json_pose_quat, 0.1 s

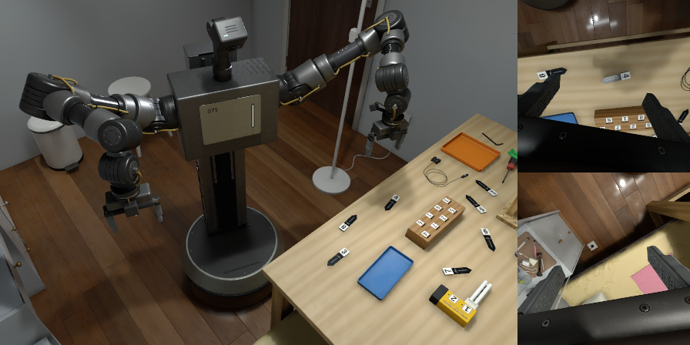R 450 -367 299, 0 0 -100, 0 100 0, 110. L 356 489 241, 0 0 -100, 0 100 0, 110. Camera 1206 -282 1157, -67 24 -70, 33 94 0
{"right": {"position": [0.450, -0.367, 0.299], "rotation": [0.000, 0.000, -1.000, 0.001], "gripper": 0.110}, "left": {"position": [0.356, 0.489, 0.241], "rotation": [0.000, 0.000, -1.000, 0.001], "gripper": 0.110}}

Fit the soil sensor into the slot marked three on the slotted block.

{"right": {"position": [0.406, -0.417, 0.298], "rotation": [0.000, -0.057, -0.998, 0.000]}, "left": {"position": [0.409, 0.445, 0.241], "rotation": [0.000, -0.057, -0.998, 0.000]}}
